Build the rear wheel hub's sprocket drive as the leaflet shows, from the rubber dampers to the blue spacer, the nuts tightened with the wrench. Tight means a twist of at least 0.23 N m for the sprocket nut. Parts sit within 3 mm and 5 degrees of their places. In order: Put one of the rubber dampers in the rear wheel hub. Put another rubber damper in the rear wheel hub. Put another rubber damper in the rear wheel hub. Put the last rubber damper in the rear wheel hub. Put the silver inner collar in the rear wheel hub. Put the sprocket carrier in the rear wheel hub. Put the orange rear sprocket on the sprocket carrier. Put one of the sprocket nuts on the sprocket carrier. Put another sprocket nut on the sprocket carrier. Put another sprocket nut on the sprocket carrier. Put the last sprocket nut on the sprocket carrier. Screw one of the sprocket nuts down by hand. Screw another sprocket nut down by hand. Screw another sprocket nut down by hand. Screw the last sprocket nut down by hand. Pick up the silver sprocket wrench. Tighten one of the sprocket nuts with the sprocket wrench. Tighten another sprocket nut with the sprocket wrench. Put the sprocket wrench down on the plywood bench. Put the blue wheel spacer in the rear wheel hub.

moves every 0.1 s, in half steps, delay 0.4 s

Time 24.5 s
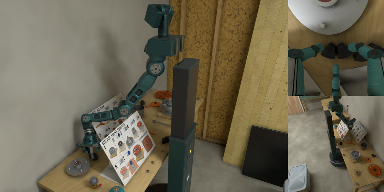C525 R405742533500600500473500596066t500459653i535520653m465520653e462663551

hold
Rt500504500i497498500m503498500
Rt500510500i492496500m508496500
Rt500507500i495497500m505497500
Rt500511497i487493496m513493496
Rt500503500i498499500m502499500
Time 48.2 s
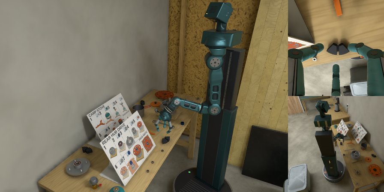C525 R532729579496600500597504526065t500459653i535520653m465520652e617680576

hold
hold
R499514502
R501528503
R501536503
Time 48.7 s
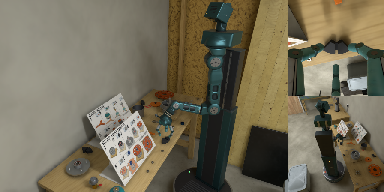C525 R534734577500600500596500526065t500459653i535520653m465520652e617680577

R499540502501500498500
R500536500
R500526500
R500514500
hold
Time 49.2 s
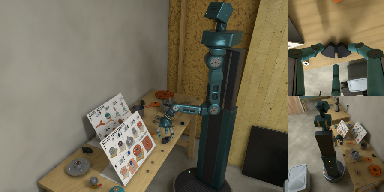C525 R534741578501600500596499526065t500459653i535520653m465520652e616680577

hold
Rt500503500i497498500m502499500
Rt500509500i492496500m507496500
Rt500512500i490494500m510494500
Rt500504499i495497499m505497499
Rt500515495i481489492m518489493
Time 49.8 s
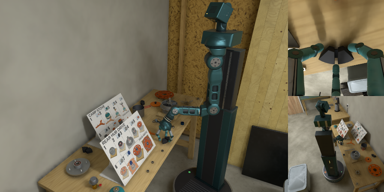C525 R534745578501600500596499526065t500459653i535520653m465520652e616680577

Rt500525488i468481481m532482482
Rt500533483i461477473m539477474
Ri461478473m539477473
Ri462478474
hold
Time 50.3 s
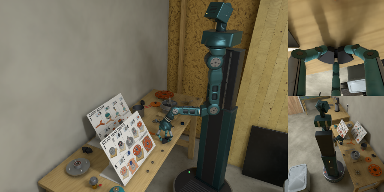C525 R534745578501600500596499526045t500470652i526515652m472516652e616680577

hold
R500486500
R500468500499500502500
R500450504500502504500
R498436512500502511500
R493426523500500522500
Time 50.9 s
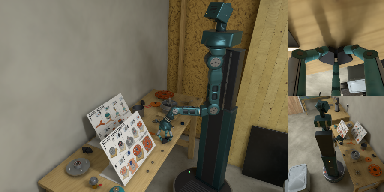C525 R534744578501600500596499526043t500471651i525515651m473516651e616680577

R492422533504500529500
R491426540506500534500
R494434545508500535500
R495438547511500534500
R497436548513498533500
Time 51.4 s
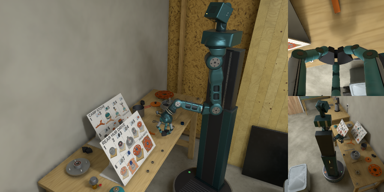C525 R532726583485599501596514526043t500471651i525515651m473516651e622679575

R499432553518494530500
R501428560524492526500
R504428568528488517500
R504432574529486507500
R498442585528484494500
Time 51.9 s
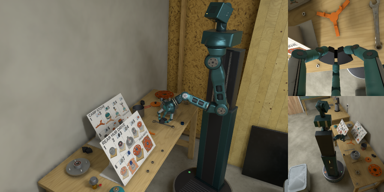C525 R530707596454588511586541531043t500471651i525515651m473516651e630677567

R497452593524486481500
R497452593517490477500
R500450584510494478500
R504454562509498488500
R508464541510498495500
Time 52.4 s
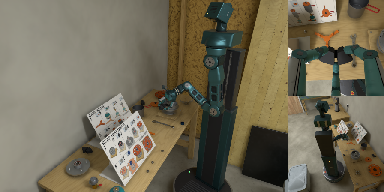C525 R530690618450582526579532552043t500471651i525515651m473516651e614680572

R507480520
hold
Rt500530485i461479474m539477473
R498500499i461479474
Ri461479474
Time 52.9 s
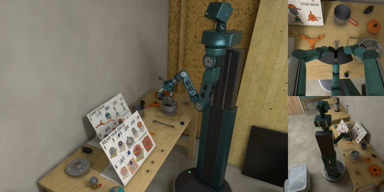C525 R532679633457584532580519557043t500471651i525515651m473516651e600679587

Ri461479474
R499498502504500501500i461479474
R499498508511498500500i461479474
R497496514518494498500i461479474
R495494519525492497500i461480474
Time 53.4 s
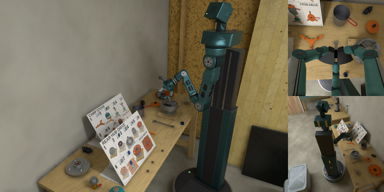C525 R531679633457585532580519557043t500471651i525515651m473516651e600679588

R495492526532490495500i461480474
R493488529538486495500i461480474
R490484533543482493500i461480474
R490482533548480491500i461480474
R489480528551480489500i461480474
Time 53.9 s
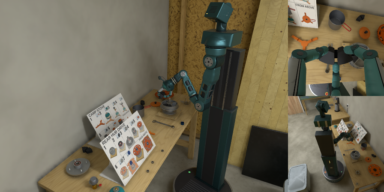C525 R530678638457578545576506564043t500471651i525515651m473516651e600679587

R488478525549478489500i461480474
R486474520550476487500i461480474
R485474518548476486500i461480474
R484476513547476484500i461480474
R484476509548476482500i461480474
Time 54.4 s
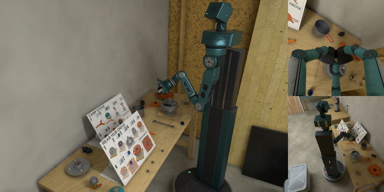C525 R527672647451556567562468572043t500471651i525515651m473516651e600679587

R483476504548476482500i461480474
R483476500548474482500i461480474
R482478495546474481500i461480474
R483482494545474478500i461480474
R482484491543474476500i461480474m539477472
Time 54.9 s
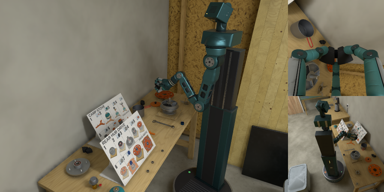C525 R523665651442532575538429560043t500471651i525515651m473516651e599679586

R481488488542474475500i461480474m539477472
R482490485542472473500i461480474m539477472
R485494484542472473500i461480474
R486496482540472473500i461480474
R488500481539474470500i461480474m539477472
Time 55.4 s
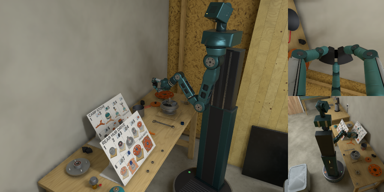C525 R517660649428515568508405530043t500471651i525515651m473516651e598679585

R489504479538474467500i461480474m539477472
R489508479538472467500i461481474m539477472
R491510479536472467500i461481474m539477472
R497514480534474466500i461481474m539477472
R499516480534474466500i461481474m539477472
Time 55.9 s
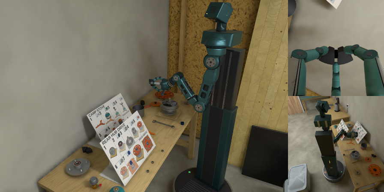C525 R513659643416514552477403490043t500471651i525515651m473516651e598679585

R503520482535474464500i461481474m539477472
R506522483534474461500i461481474m539477472
R508522484532474461500i461481474m539477472
R511524487530476460500i461481474m539477472
R515524489528476459500i461481474m539477472
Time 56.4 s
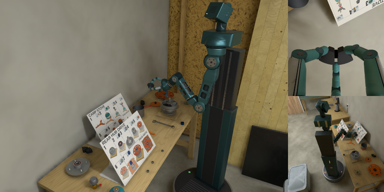C525 R512664637411528536456425451043t500471651i525515651m473516651e597679584

R519524490529476457500t500529486i461481474m539477472
R523524491529478457500i461481474m539477472
R528524494527478457500i461481474m539477472
R532522495525478456500i461481474m539477472
R533518498523480455500i461481474m539477472
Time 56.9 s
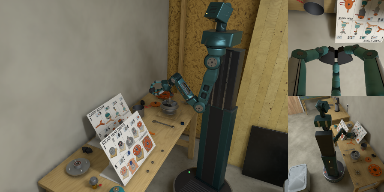C525 R516671634419553527450462422043t500471651i525515651m473516651e597679583

R534516500521482457500i461481475m539477472
R532512501519486462500i461481475m539477472
R529510502514488469500i461481475m539477472
R523506502512490475500i461481475m539477472
R516502502509494482500i461481475m539477472
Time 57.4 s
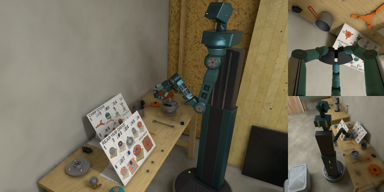C525 R525677633441576528459502409043t500471651i525515651m473516651e596679582

R511502500504496489500i461481475m539476472
Ri461481475
Ri461481475
R500500500500500500500i461481475
Ri461481475m539476472
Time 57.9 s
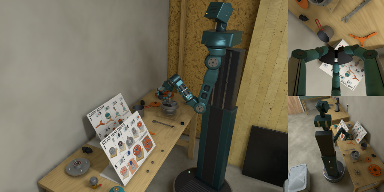C525 R531679633456584532469519407043t500471651i525515651m473516651e596679582

R498500510498504499500i461481475m539476472
R493500525496508499500i461481475m539476472
R488512543497514503500i461481475m539476472
R482532558502520511500i461481475m539476472
R490548571503524514500i461481475m539476472
R508552580500528511500i461481475m539476472
R511546590496530505500i461481475m539476472
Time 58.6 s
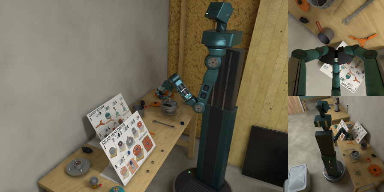C525 R530680637458585532465518408043t500471651i525515651m473516651e593678584

R497534597488528498500i461481475m539476472
R489524596481526493500i461481475m539476472
R492516589479524488500i461481475m539476472
R505508572476522484500i461482475m539476472
R518500554474520484500i461482475m540476471
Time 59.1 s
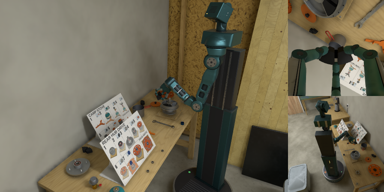C525 R530692659461583540443513419043t500471651i525515651m473516651e589677591

R529498541474520484500i461482475m540476471
R534500534474518484500i461482475m539476471
R536510529472518483500i461482475m539476471
R538524523473518481500i461482475m539476471
R534542517476516484500i461482475m539476471
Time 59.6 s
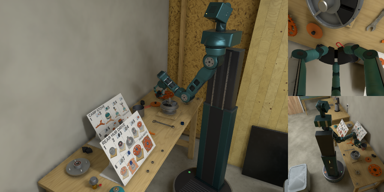C525 R531695679480594526428504431043t500471651i525515651m473516651e574666611

R530562511481512488500i461482475m539476471
R521566506488508491500i461482475m539476471
R510552502495504496500i461482475m539476471
R503530499i461482475m539476471
R500512500i461482475m539476471
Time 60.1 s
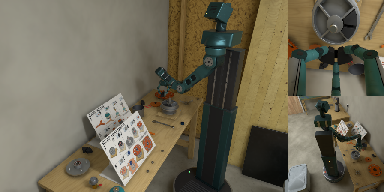C525 R542703685497600504418500443043t500471651i525515651m473516651e571656623

Ri461482475m539476471
Ri461482475m539476471
Ri461482475m539476471
R502500501500504500500i461482475m539476471
R505502504500512500500i461482475m539476471
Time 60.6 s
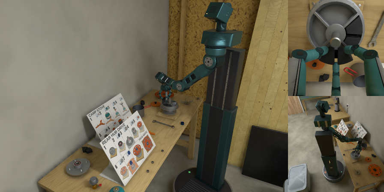C525 R544713685500600500416500445043t500471651i525515651m473516651e571656624

R505502508500516500500i461482475m539476471
R504504506500510500500i461482475m539476471
R502508501i461482475m539476471
R500510500i461482475m539476471
R498510499i461482475m539476471
R498508499i461482475m539476471
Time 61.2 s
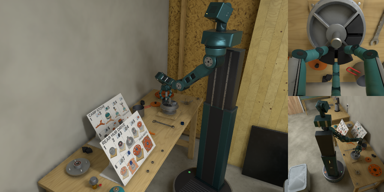C525 R545714686500600500412500452043t500471651i525515651m473516651e570654626

R500508500i461482475m539476471
R500508500i461482475m539476471
R500508500i461482475m539476471
R501510498i461482475m539476471
R501514498i461482475m539476471
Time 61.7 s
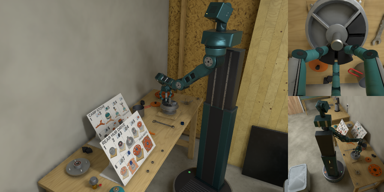C525 R545716686500600500412500453043t500471651i525515651m473516651e570653626

Rt499528487i461482475m540476471
R500500500t499528487i461482475m540476471
Rt499528487i461482475m540476471
Ri461482475m539476471
Ri461482475m539476471
